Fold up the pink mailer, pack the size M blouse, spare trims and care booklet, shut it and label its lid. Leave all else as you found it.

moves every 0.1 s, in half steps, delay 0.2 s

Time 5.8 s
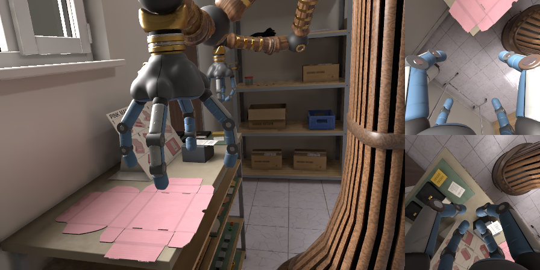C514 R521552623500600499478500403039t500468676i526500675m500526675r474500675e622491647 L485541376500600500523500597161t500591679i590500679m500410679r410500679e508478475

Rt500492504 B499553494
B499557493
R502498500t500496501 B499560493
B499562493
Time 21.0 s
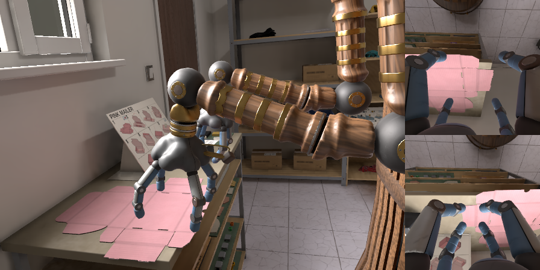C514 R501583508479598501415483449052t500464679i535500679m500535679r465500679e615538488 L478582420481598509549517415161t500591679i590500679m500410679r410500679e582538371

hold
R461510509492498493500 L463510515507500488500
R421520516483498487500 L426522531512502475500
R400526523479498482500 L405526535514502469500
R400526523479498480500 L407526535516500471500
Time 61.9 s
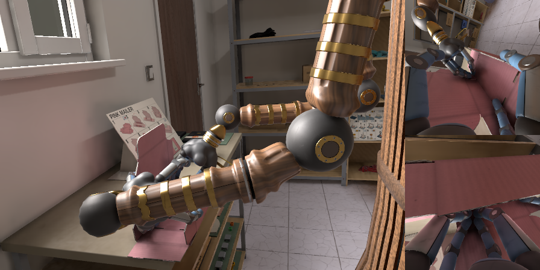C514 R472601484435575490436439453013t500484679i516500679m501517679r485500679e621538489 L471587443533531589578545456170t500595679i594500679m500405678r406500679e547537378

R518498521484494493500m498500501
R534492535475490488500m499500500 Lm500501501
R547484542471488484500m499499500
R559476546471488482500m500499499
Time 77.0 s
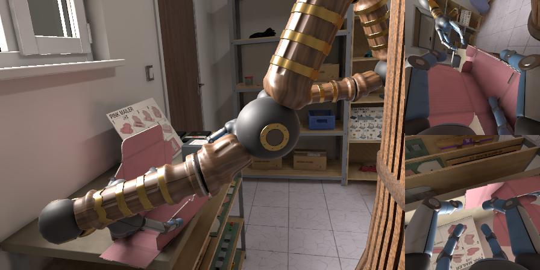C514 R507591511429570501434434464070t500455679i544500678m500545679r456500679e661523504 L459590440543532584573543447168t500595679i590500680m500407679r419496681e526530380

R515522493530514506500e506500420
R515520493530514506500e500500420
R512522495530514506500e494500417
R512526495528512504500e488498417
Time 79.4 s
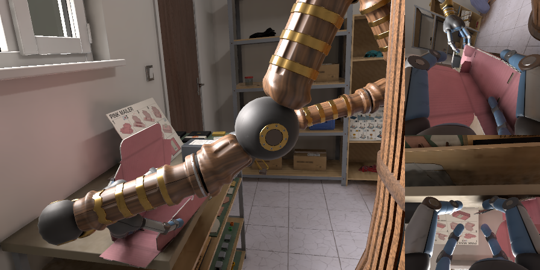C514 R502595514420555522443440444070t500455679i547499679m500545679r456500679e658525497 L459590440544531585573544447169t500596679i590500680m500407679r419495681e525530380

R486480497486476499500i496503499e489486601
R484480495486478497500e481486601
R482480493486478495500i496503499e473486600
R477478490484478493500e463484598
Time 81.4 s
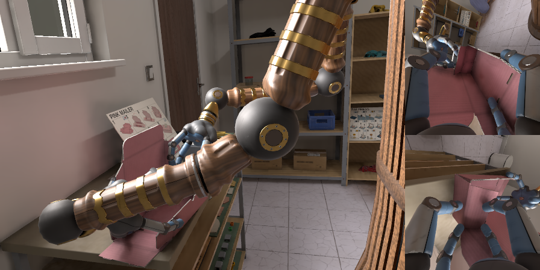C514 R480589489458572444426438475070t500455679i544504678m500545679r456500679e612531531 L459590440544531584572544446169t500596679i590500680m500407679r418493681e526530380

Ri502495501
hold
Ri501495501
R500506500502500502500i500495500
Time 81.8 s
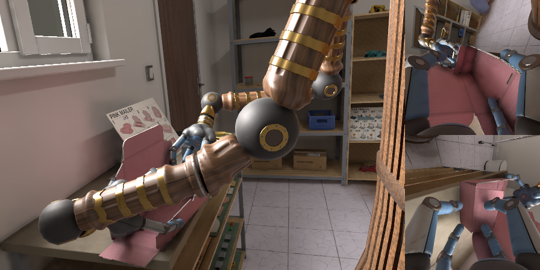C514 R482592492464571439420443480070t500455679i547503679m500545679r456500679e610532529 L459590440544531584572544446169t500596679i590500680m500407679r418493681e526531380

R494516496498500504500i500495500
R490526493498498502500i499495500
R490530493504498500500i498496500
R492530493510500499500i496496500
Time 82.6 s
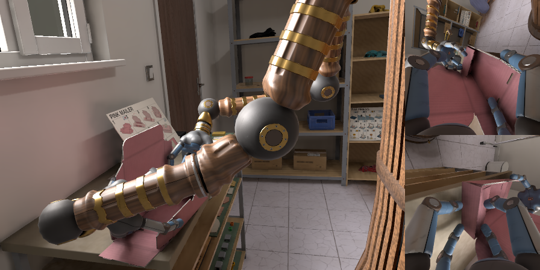C514 R479599489467575443419447476070t500455679i549500680m500545679r456500679e605534526 L459590440544531584572544446169t500595679i590500680m500407679r418493681e526531380

R499510492535504485500i493496499e469518436
R499508492535504483500i494496499e466520411
R498506494535504483500e462518393
R502506494533504482500e463514377
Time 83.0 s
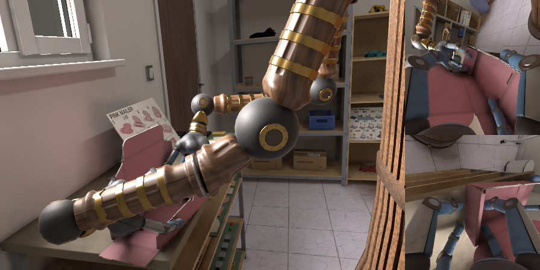C514 R479602487476590463413463468070t500455679i545500679m500545679r456500679e599537514 L459590440544531584572544446168t500595679i590500680m500407679r418493681e526531380

R506508496529502486500
R506506498523502490500e474500366
R504504500519502491500
R500502502521502491500i500498500
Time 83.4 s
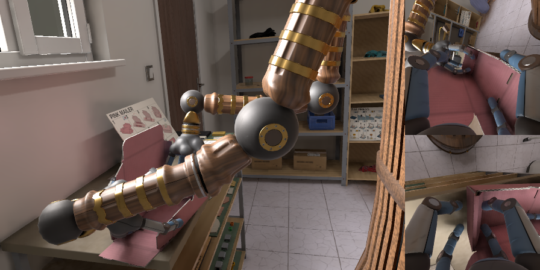C514 R480603486487597481409480464070t500455679i542499679m500545679r456500679e593538488 L459590440544531584572544446168t500595679i590500680m500407679r418493681e526530380

R500506498527500488500i500499500
R502510498529500484500i501500500
R500506498521500490500i501500500
Ri501500500
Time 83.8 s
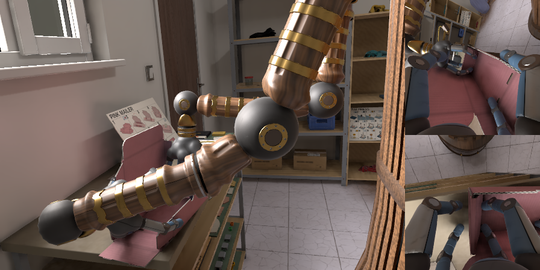C514 R480605486495600496407494463070t500455679i543499679m500545679r456500679e586536472 L459590440544531584572544447168t500595679i590500680m500407679r418493681e526530380

Ri501500500
Ri501500500
Rt500502500m500498500r502500500
R502502504502500500500t500503499i496500499m500496499r505500499
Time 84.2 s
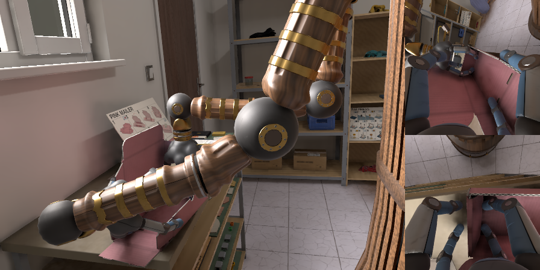C514 R480605486498600503407499463070t500455679i544499678m500545679r456500679e584535471 L459590440544531584572544447168t500595679i590500680m500407679r418493681e526530380

R502502504504500500500t500505499i492500498m500493498r508500498
Rt500504499i491500498m500493498r507500498
R502502502t500503499r505500498 Lm500501500r488507498
R500502500t500503499i494500499m500495499r503500499
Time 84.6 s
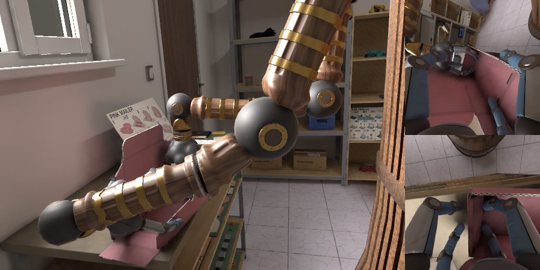C514 R480605486499600504407500463063t500459678i542500678m500541678r461500678e584535470 L459590440544531584572544447168t500594679i590500680m500407679r418493681e526530380

Ri494500499r503500500
R502504500r502500500
R502506502t500501500m500497499r502500500
Rt500501500i496500499
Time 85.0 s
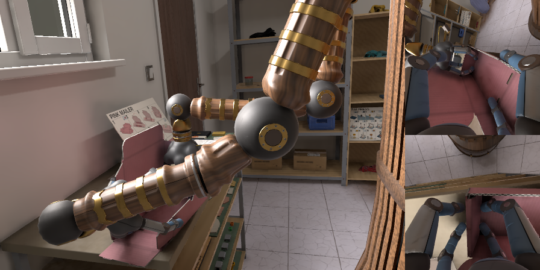C514 R479605486498600504407500463055t500462677i538500677m500537677r465500677e584535470 L459590440544531585572544447168t500594679i590500680m500407679r418493681e526530380

Rm500498500
R502504504502502500500t500501500i496500500r501500500
Rt500501500
Rt500501500i496501500m500498500r501500500
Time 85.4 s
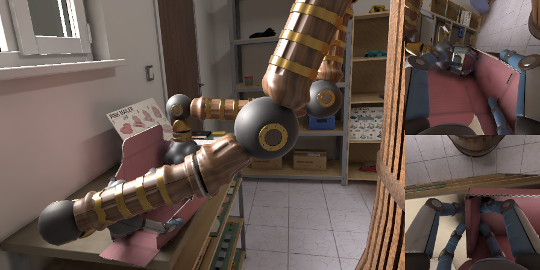C514 R479606485499600504407500463052t500463677i537499677m500535676r466500676e584535470 L459590440544531585572544447168t500594679i590500680m500406679r418493681e526530380

Rt500501500i496501499
Rt500501500i495501499r501500499
Rt500501500m500498499r501500500
Rt500501500r501500500
Rt500501500m500498499r501500500
hold
Rt500501500r501500500
Rm499498500
Ri495500500
Rm500497500r501500500
Rt500501500
Rm500497499r501500500
Rt500501500i495501499r501500500
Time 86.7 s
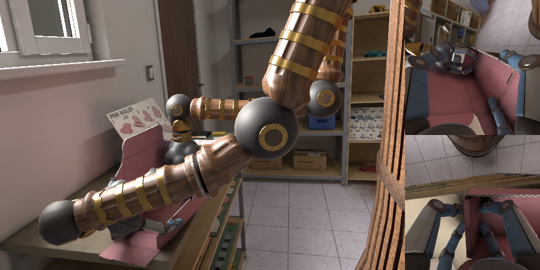C514 R479605485499600504407500464046t500467677i534500677m501532677r470500676e584535470 L459590440544531585572544447168t500594679i590500680m500406679r418493681e526530380

Rt500501500r501500500
Rm499497499r501500500
Rt500501500i495500499
Rr502500500
hold
Rt500501500i494500499
hold
Rt500502500i493500499m500496499r503500499
Ri492500498m500494499r504500499
Rt500503499i491500497m500493498r505501498
Rt500504498i489500496m499492497r507501497
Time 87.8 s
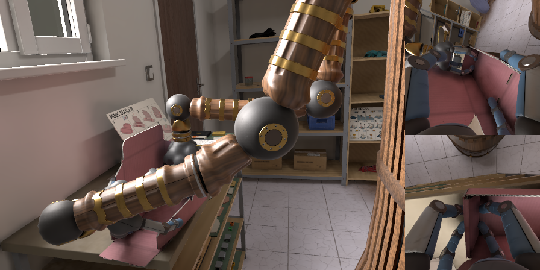C514 R479605485499600504407500464041t500470677i532500677m501530677r471499677e584535470 L459590440544531585572544447168t500594679i590500680m500406679r418493681e526530380

Rt500505498i488500496m499491497r508501497
Ri487500495m499491496r509501496
R503504508t500505498i486500495m499490496r510501496
Rt500505498i485500494m499489495r511501495
R505504510t500506498i484499494m499488495r511501495
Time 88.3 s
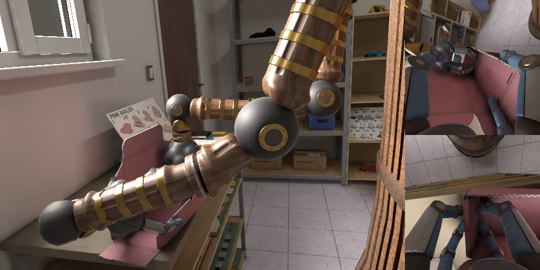C514 R479605485499600504407500464038t500471676i531500677m501529676r473499676e584535470 L459590440544531585572544447168t500594679i590500680m500406679r418493681e526530380

Rt500506497i484499493m499487494r512501494
R505504510t500506497i483499492m498486493r512501494
R505504510i483498492m498486493r512501494
R505502510t500505498m498486493r511502494
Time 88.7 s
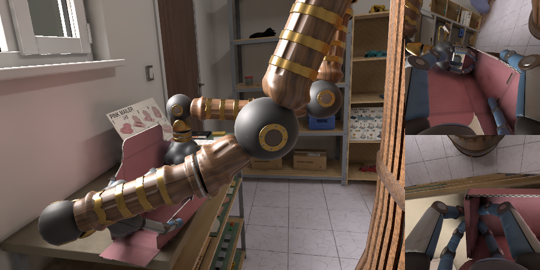C514 R480606486498600504407500464033t500474675i527501676m502526676r476499675e584535470 L459590440544531585572544447168t500594679i590500680m500406679r418493681e526530380

Rt500505498i485497493m498485493r511502494
Rt500505498i485497493m498485493r512502494
R505500508t500505497i485497492m498486492
Rt500505497i485497492r512502493
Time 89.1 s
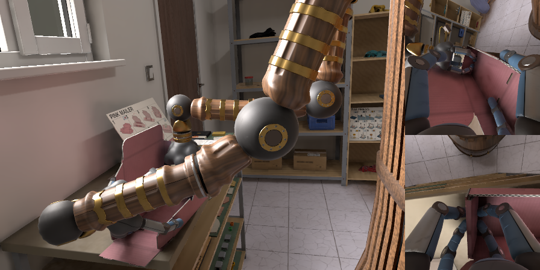C514 R480606486499600504407500464026t500477674i524501675m501523674r479499674e584536471 L459590440544531585572544447168t500594679i590500680m500406679r418493681e526530380

Rm497487493r512502493
Rt500504498i486498492
Rt500506498i485498492m498487493r514502493
Rt500507498i485498493m498487494r514502493
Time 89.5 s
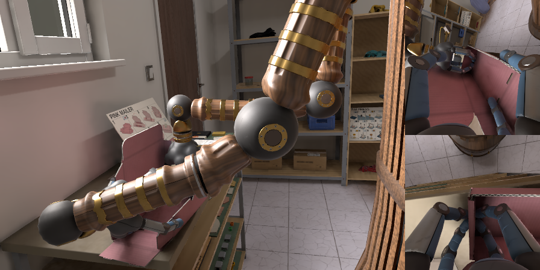C514 R480606487499600505407500464016t500481672i518500672m501517671r483499671e585536471 L459590440544531585572544447169t500594679i590500680m500406679r418493681e526530380

Rt500507497i485498492m498486493r515502492
Rt500507496i483498490m497485491r516502490
Rt500507495m497485490r517502489
Rt500508495i482498488m497484490r518502489
Rt500509495i481497488m496483489r518502488
Rt500509494i480497487m496482488r519503487
R504500504t500510494r519503487
R506500506
R507500511
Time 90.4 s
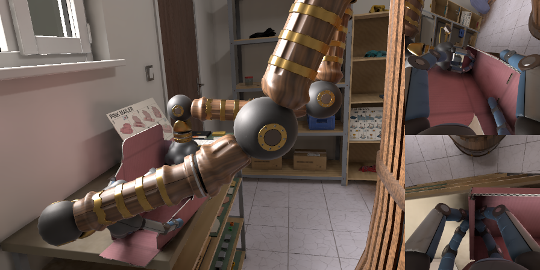C514 R480606487499600505407500464012t500483672i516501672m501515672r485498672e585536471 L459590440544530584572544447169t500594679i590500680m500406679r418493681e526530380

R507498513
R507498513t500506496i484495489m495484490r515504490
R509500515t500504497i486495491m495487492r512504492
R507500517498498504500t500502499i493497496m497493496r506502496
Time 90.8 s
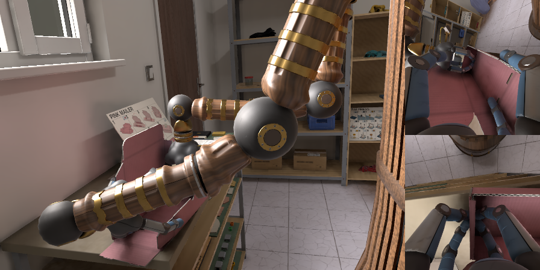C514 R480606488498600504407500463012t500484672i516501672m502516672r486498671e585536472 L459590440544530585572544447169t500594679i590500680m500406679r419493681e525530380

R505498518493494514500t500501500i499500500m500499500r501500500
R501496518495492520500t500499500i501500500m500501500r499500500
R501494516501492518500t500498500m500501499r498500500
R501492512505492518500t500497500i500498499m499500498r497500500
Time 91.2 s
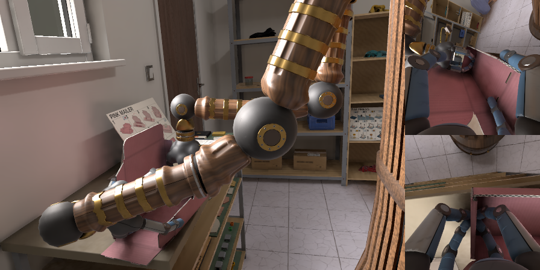C514 R480606489492600502408493461014t500484672i518503674m503518673r486498672e591538485 L459590440544530585572544447169t500594679i590500680m500406678r420493681e525530380

R499492508505492518500t500501500i497497498m498497498r499500500e528496614
R499492510502492522500t500495501i503496499m497503499r493500501e531490593
R499490510504492528500t500493503i505495500m496505501r491500503e540486585
R501488510506494531500t500486505i513495503m495514504r485501505
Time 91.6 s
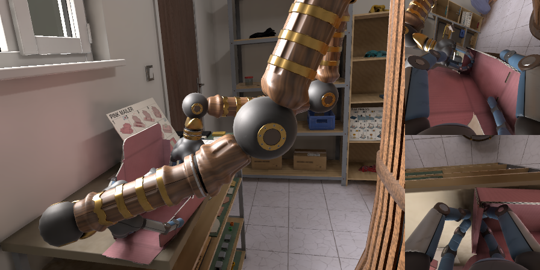C514 R479605491478597504412482455018t500483672i521504674m504520673r484498672e598538509 L459590440544530585572544447169t500594679i590500680m499406678r420494681e525530380

R499486510504494530500i511494503m495513505r489501505
R495484510502494526500t500487503i516494503m496518504r487501504
R493484510502494524500t500492502i511495502m499509503
R493482508503496520500t500490502i512497501m501507501r490501502 L502506498498500496500
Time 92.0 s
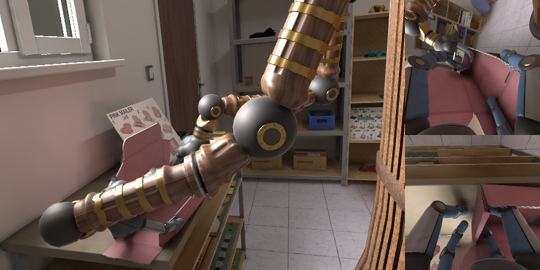C514 R477602493458590507420467450045t500469677i535501678m499534677r470499677e606534524 L459590440544530585572544447170t500595679i590500680m499406678r420494681e525530380

R493480508503498518500t500495501m502502500
R493482510501498516500t500494501i506500500m502503500r493501501
R495484508499498512500t500496500i500502500m501503500r495500500
R499484508501506510500t500496500i497503499m500503500r495500500
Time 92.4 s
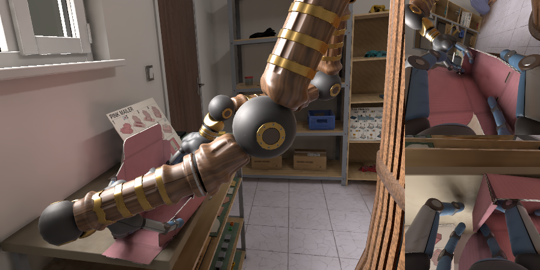C514 R475598495445583508426457448064t500459679i549497679m500542679r460500679e610532529 L459590440545530584572544446170t500595679i590500680m499406678r420494681e525530380

R504488504503516510500i495502499r497500500
R508492501503526508500i495501499e506508478
R512498501504530506500i495500499
R510502503502524502500i495500499
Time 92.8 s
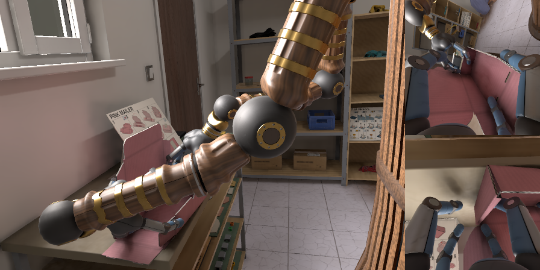C514 R475595497440579514426452453071t500455679i549500679m500545679r455500679e613532528 L459590440544530584572544446170t500595679i590500680m499406678r420494681e525530380

R508504505500516498500i495500499
R506508504496506494500i494499499
R506510504495500488500i494498499
R506512502493496485500i494497499
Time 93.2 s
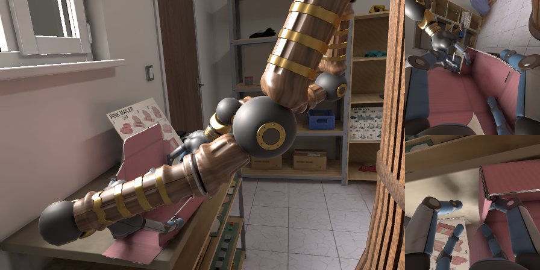C514 R477596497442578523420451465071t500454679i548502679m500545679r454500679e612534524 L459590440544530584572544446170t500595679i590500680m499406678r420494681e525530380

R506516502493494485500i494495499
R506518504493494483500
R506520506494494477500i496494499m503495500
R503520508492496473500i497493499m505492500
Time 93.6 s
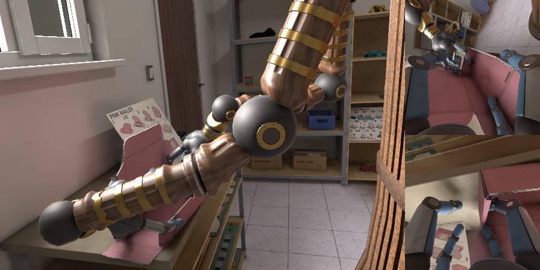C514 R478597497448584517418455465077t500454679i545504679m497551679r454500679e611534522 L459590440544530584572544446169t500595679i590500680m499406678r420494681e525530380

R503520508492498471500m506490500
R503522510496500478500i497494498m507488500
R505526510m508487500
R505526510i496495498m508485500
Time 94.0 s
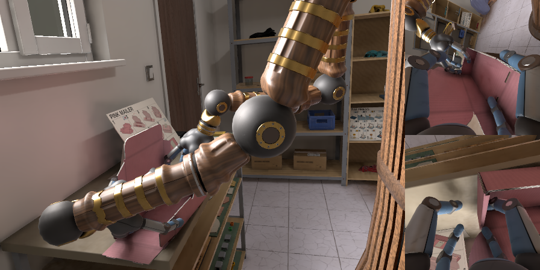C514 R478597496457590509414462466079t500454679i546500679m495553678r454500679e608535518 L459590440545530584572544446169t500594679i590500680m499406678r420494681e524529380

Rm509484500
Rm510482499
Rm511481499
R505524510505502488500i496496499m512480498
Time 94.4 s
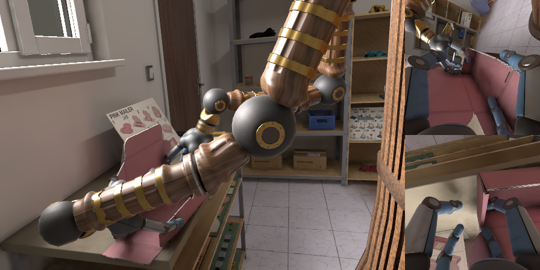C514 R478597496456590509414461466079t500454679i546499679m495553679r454500679e609535519 L459590440545530584572544446169t500594679i590500680m499406678r420494681e524530380

R505518508510506499500m512479498
R506508506514510505500m513478497e500500504
R504496502512514505500i496497499m513478495e494502496 L504504498
R500486496508514501500m509480494
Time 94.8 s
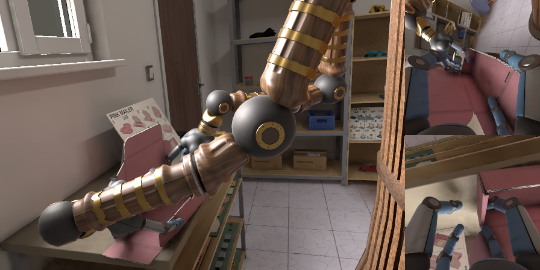C514 R478597496451586515415458468074t500454679i547499679m501548681r454500679e610535521 L459590440545530584572544446169t500594679i590500680m500406678r421494681e524530380

R501476490503510492500i494500498m505485494
R499470486497504484500i497502499m494492498r501500500
R499470484492500477500t500504499i495503499m490497500r506500499
R501476482490496471500t500508498i491503498m491501500r512500497
